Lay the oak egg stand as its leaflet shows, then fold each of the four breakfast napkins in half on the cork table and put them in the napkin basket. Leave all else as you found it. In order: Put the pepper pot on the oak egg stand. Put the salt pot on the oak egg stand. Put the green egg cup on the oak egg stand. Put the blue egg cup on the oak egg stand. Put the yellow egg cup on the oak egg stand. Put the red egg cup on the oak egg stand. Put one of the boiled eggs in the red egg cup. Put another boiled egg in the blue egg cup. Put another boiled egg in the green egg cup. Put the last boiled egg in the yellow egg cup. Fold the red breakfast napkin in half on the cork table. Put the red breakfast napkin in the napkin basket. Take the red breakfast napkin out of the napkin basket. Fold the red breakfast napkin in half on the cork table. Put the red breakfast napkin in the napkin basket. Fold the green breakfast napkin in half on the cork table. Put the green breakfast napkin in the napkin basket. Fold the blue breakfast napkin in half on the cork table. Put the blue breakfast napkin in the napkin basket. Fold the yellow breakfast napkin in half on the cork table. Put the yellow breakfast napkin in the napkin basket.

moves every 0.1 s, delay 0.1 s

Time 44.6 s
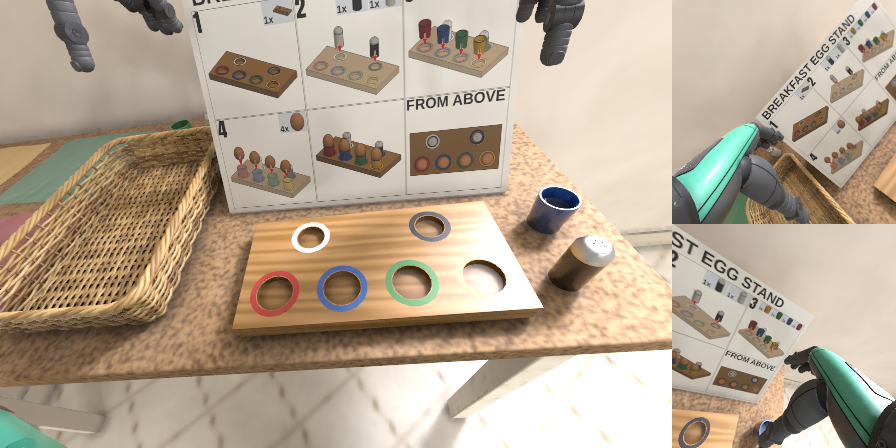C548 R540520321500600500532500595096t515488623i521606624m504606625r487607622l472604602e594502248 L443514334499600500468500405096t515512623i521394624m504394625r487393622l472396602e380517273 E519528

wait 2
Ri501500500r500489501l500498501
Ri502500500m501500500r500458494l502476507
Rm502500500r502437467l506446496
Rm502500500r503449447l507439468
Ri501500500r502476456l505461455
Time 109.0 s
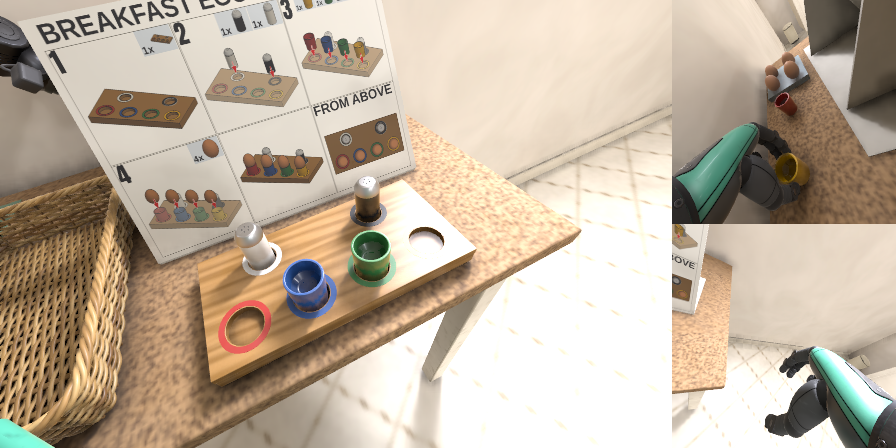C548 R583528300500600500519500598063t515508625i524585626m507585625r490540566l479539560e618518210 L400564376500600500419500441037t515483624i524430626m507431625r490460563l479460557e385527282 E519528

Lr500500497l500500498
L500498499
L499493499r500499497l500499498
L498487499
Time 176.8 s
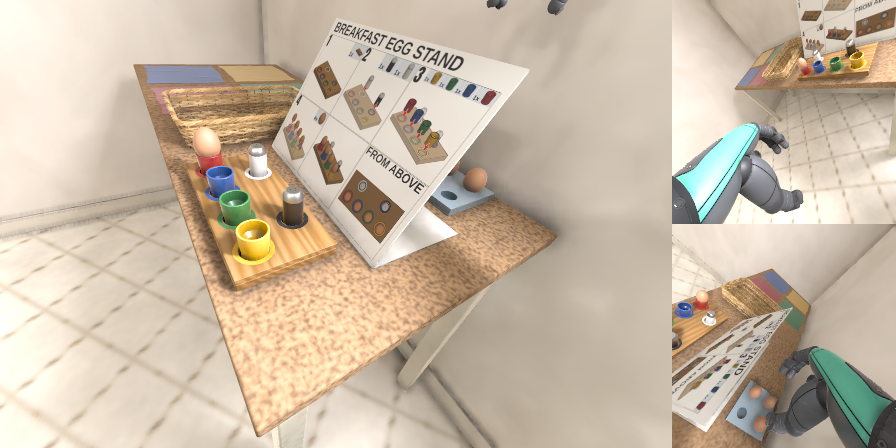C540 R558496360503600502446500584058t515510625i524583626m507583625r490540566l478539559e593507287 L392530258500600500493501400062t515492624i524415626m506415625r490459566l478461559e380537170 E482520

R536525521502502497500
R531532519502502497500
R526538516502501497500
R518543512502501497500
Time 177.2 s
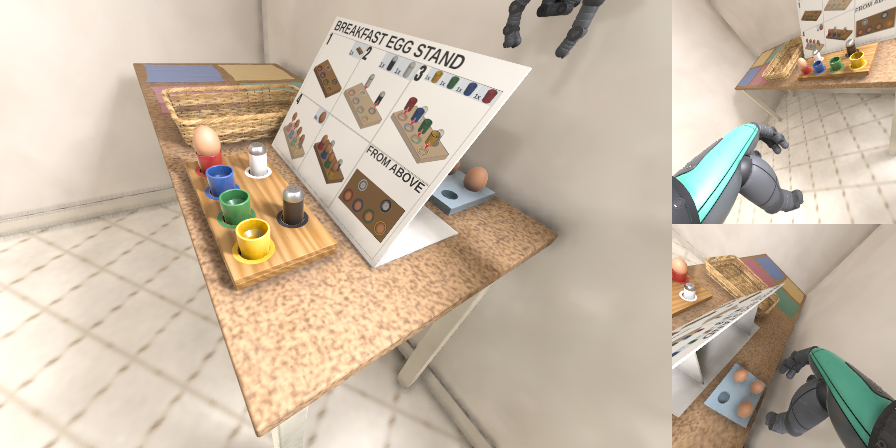C540 R573508368507600504448500586058t515510625i524583626m507583625r490540566l478539559e598512285 L392530257500600501493501400062t515492624i524415626m506415625r490459566l478461559e380536170 E482520

R511546509502500498500
R507548507502500498500e519520487
R506549505502500498500
R505549504502500498500
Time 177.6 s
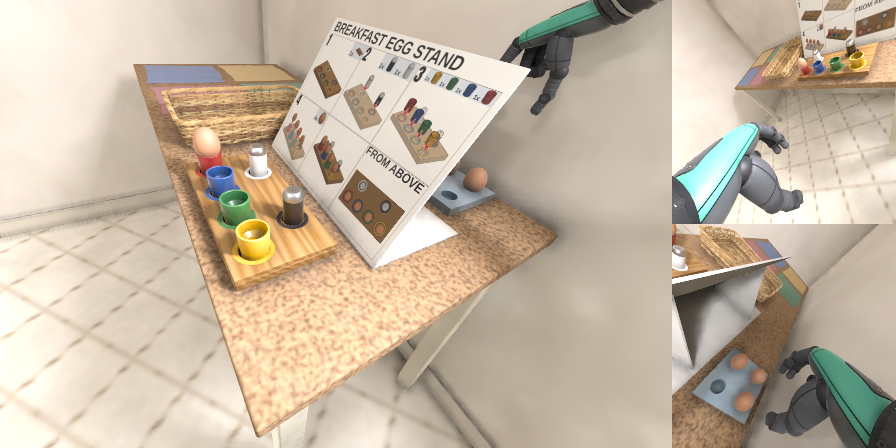C540 R578528373511599507449500586058t515510625i524583626m507583625r490540566l478539559e605522281 L392530258500600500493500400062t515492624i524415626m506415625r490459566l478461559e380537170 E482520

R504550504501500498500
R503544503
R501537501
R500527499
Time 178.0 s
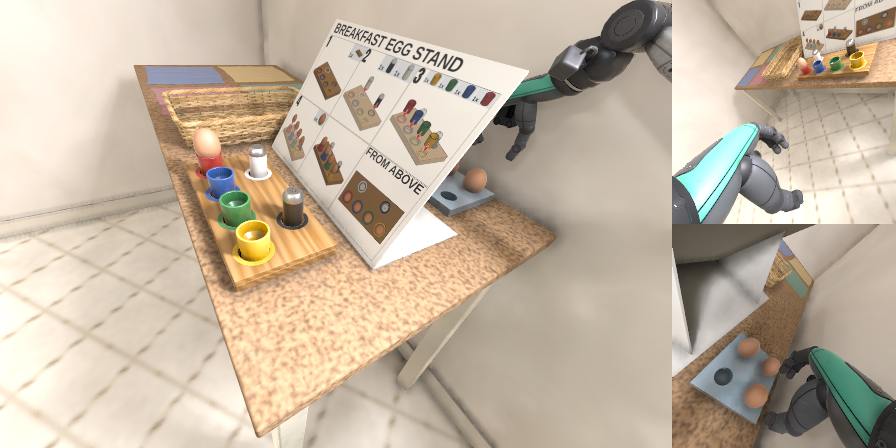C540 R580549374514599508449500586058t515510625i524583626m507583625r490540566l478539559e611529276 L392531258500600500493500400062t515492624i524415626m506415625r490459566l478461559e380537170 E482520

R501519499
R500509500
R500503500
hold
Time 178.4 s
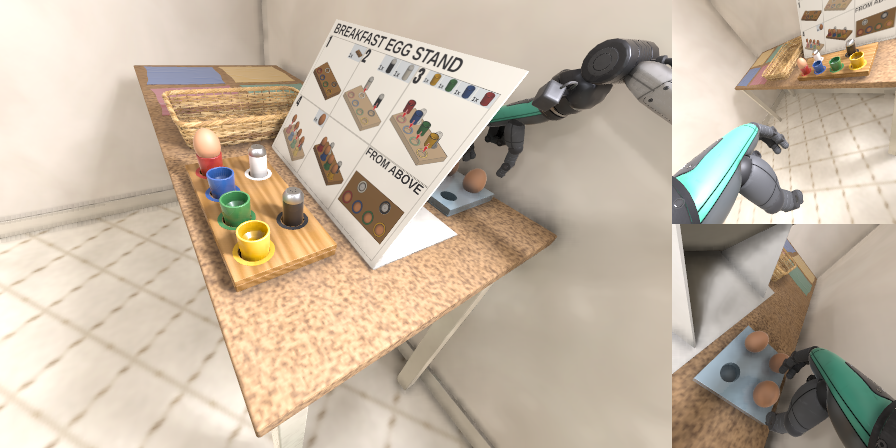C540 R579556374513599508448500586058t515510625i524583626m507583625r490540566l478539559e612531275 L392531258500600500493500400062t515492624i524415626m506415625r490459566l478461559e380537170 E482520

hold
R500501500
R499503500
R499506500
R499508500
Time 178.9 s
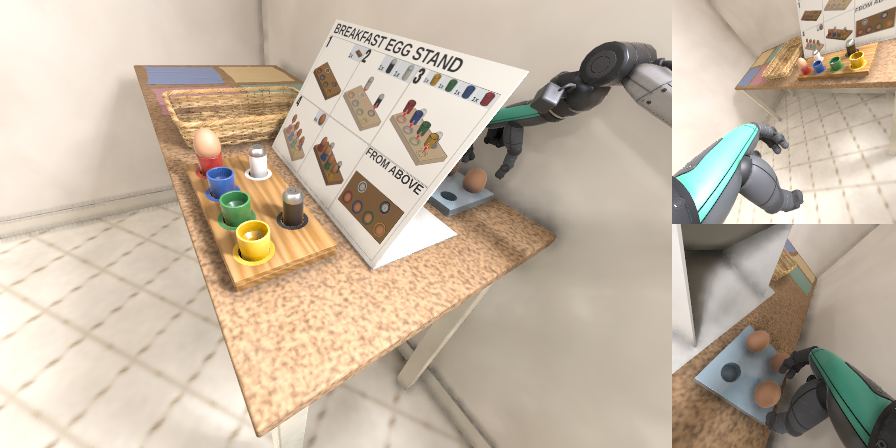C540 R579557374513599508449500586058t515510625i524583626m507583625r490540566l478539559e612531275 L392531258500600500493500400062t515492624i524415626m506415625r490459566l478461559e380537170 E482520

R499510499
R499511499
R500511500
R500511500
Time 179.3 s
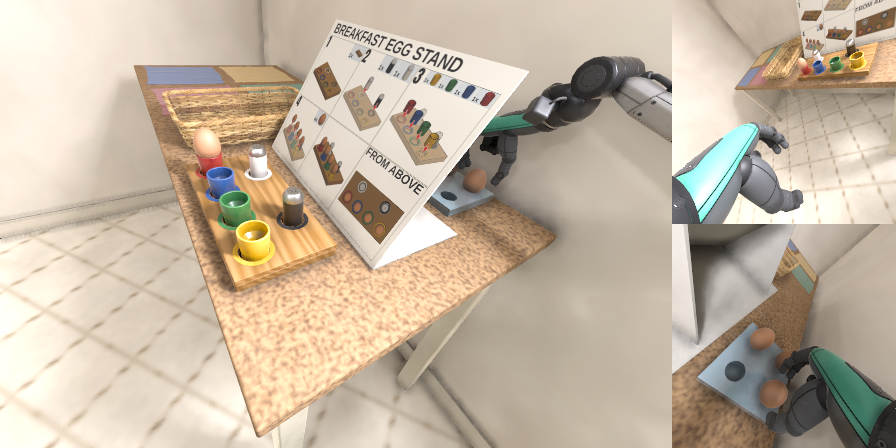C540 R579561374513599508449500586058t515510625i524583626m507583625r490540566l478539559e613532274 L392531258500600500493500400062t515492624i524415626m506415625r490459566l478461559e380537170 E482520

R500510500
R500509500
R500506500
R500505500
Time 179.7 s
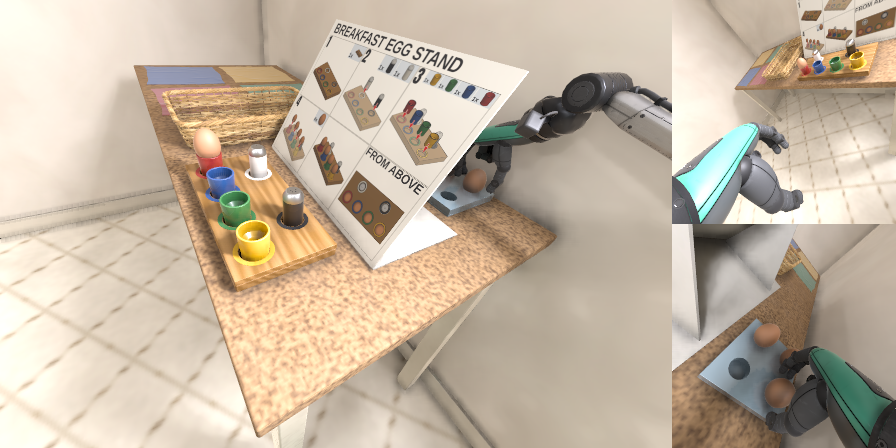C540 R579565374513599508449500586057t515510625i524583626m507582625r490540566l478539559e613533273 L392531258500600500493500400062t515492624i524415626m506415625r490459566l478461559e380537170 E482520

R500503500
Rm500502500
Rm500503500
hold
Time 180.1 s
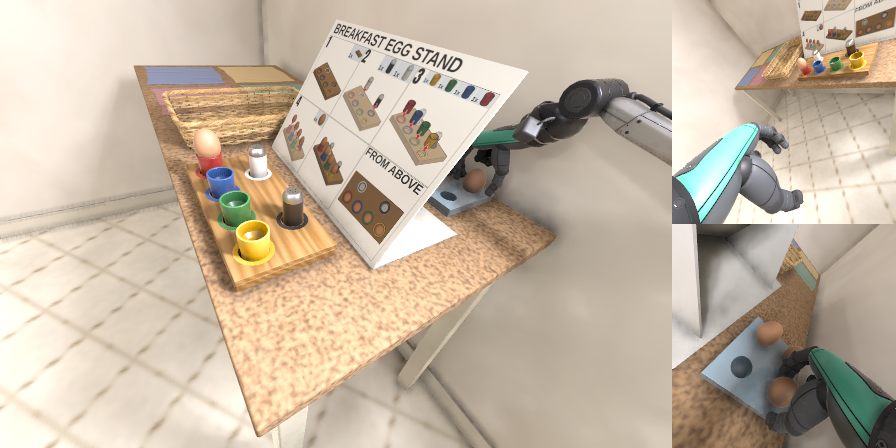C540 R579567374513599508449500586057t515510625i524583626m507582625r490540566l478539559e614533273 L392531258500600500493500400062t515492624i524415626m506415625r490459566l478461559e380537170 E482520

hold
Rm499503500
Rt500505500i500495500m500496500
hold
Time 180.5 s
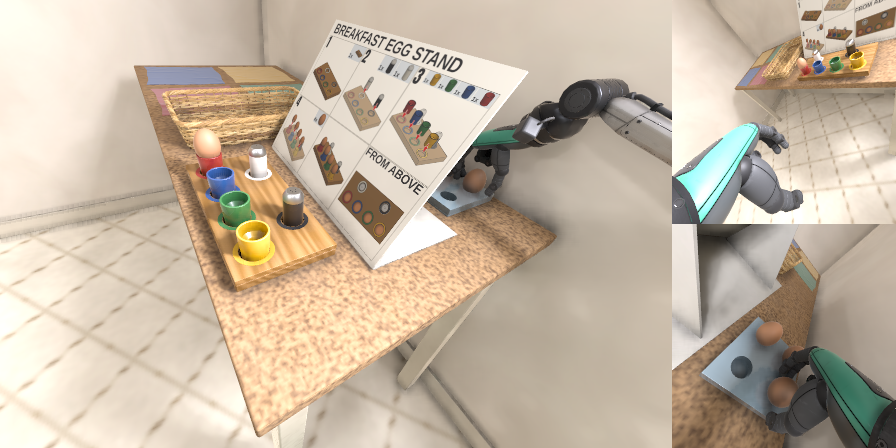C540 R579567374513599508449500586057t515510625i524583626m506582625r490540566l478539559e614533273 L392531258500600500493500400062t515492624i524415626m506415625r490459566l478461559e380537170 E482520

Ri500495500m500495500
Rt500504500i500495500m500495500
Rt500504500i500494500m500495500
Rt500504500i500494500m500495500
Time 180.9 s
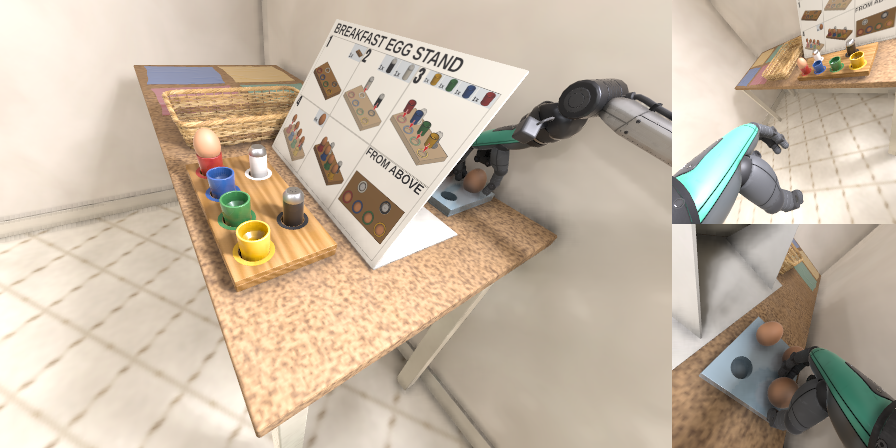C540 R579567374513599508449500586047t515515625i524578626m506577625r490540566l478539559e614533273 L392531258500600500493500400062t515492624i524415626m506415625r490459566l478461559e380537170 E482520

Rt500504500i500494500m500501500
Rt500505500i500494500m500501500
Rt500505500i500499500
Rt500503499i499497499m500497499l501500500
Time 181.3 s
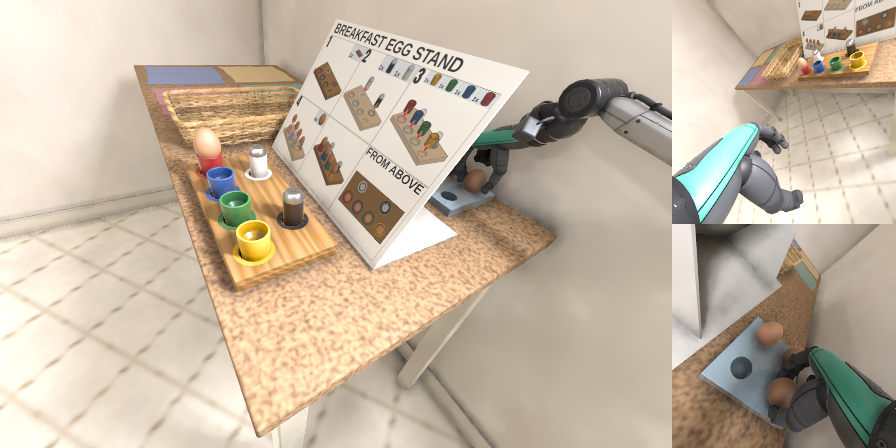C540 R579567374513599508448500586040t515519625i524572626m506575625r490540566l478539559e614533273 L392531258500600500493500400062t515492624i524415626m506415625r490459566l478461559e380537170 E482520

Rt501507498i499494498m500495499r500500497l501500498
hold
Rt500506499r500500497l501500497
Rr500500497
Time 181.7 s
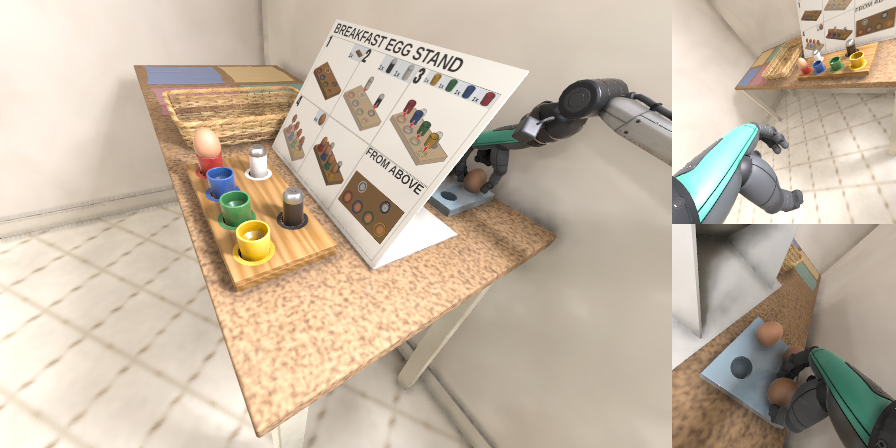C540 R579567374513599508449500586037t515520624i524571625m506574625r490540564l479539558e614533273 L392531258500600500493500400062t515492624i524415626m506415625r490459566l478461559e380537170 E482520

Rl500500498
Rr500501497l500500498
hold
R500498499
R500494499r500501499l500501499
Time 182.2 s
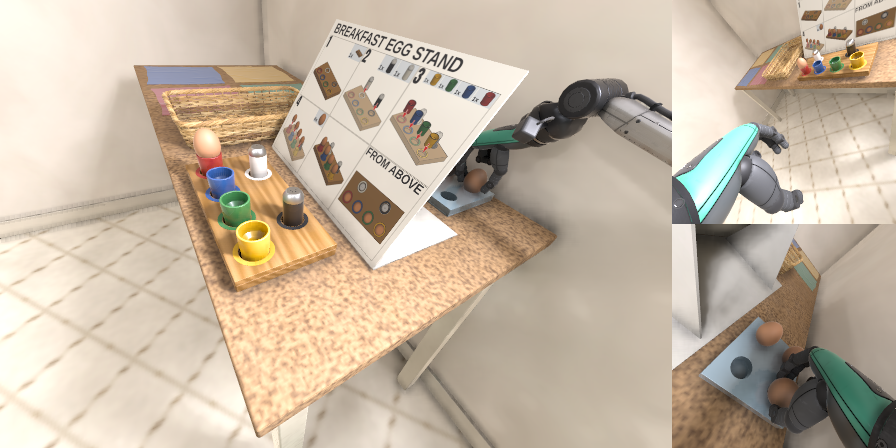C540 R579567374513599508449500586037t515520624i524571625m506574625r490540560l479540554e614533273 L392531258500600500493500400062t515492624i524415626m506415625r490459566l478461559e380537170 E482520

R500490500
R500486500
R500483500
R500482500
